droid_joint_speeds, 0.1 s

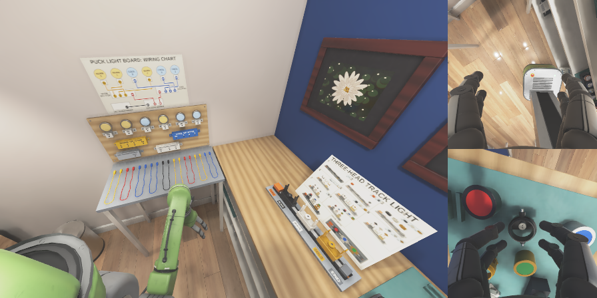R joints 93 33 38 18 146 107 -82, 51 -764 64, 0 0 -100, -71 71 0, 57, tips 18 -37 147, 18 36 146, -18 37 146, -18 -37 146. L joints 8 -26 48 94 67 -156 148, 390 243 78, 0 0 -100, 0 -100 0, 126, tips 18 74 147, 18 -74 147, -18 -74 147, -18 74 147. Torso joints 776. Base. Camera 115 16 796, 77 17 -62, 22 -98 0

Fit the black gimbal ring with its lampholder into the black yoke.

[0.00, 0.06, -0.19, 0.01, 0.08, -0.17, 0.08, 0.55, 0.000, 0.000, 0.000, 0.000, 0.000, 0.000, 0.000, 0.000, 0.000, 0.000, 0.000, 0.000, 0.00, 0.00, 0.00, 0.00, 0.00, 0.00, 0.00, 0.00, 0.000, 0.000, 0.000, 0.000, 0.000, 0.000, 0.000, 0.000, 0.000, 0.000, 0.000, 0.000, 0.000, 0.000, 0.000, 0.00]
